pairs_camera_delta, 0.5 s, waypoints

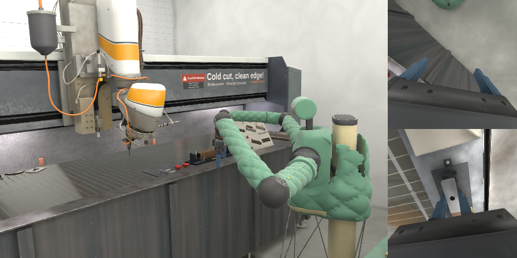R 236 99 2599, 2 99 15, 68 9 -72, 27. L 137 157 1686, -1 94 35, -30 33 -89, 110. Base. Camera 613, -3 -99 -15

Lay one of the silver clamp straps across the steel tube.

R: position x=+1 y=+10 z=+1 rotation rx=+0.0 ry=-0.1 rz=+0.1 grip=-27 | L: position x=+0 y=+0 z=+0 rotation rx=+0.2 ry=-0.2 rz=-0.2 | base forward=+0 left=+0 turn_left=+0.0
